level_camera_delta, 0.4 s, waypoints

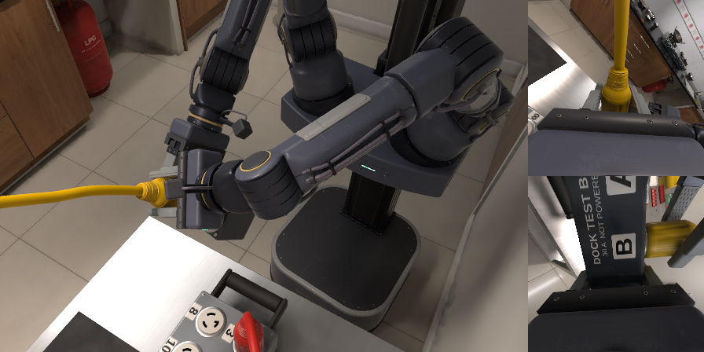R -150 618 488, -36 68 -64, -52 -72 -47, 75. L -169 550 428, -78 53 35, 0 -55 84, 47. Camera 821, 0 76 64, 100 0 0

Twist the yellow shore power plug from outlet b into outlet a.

R500497503504505504490 L499499500496494497490
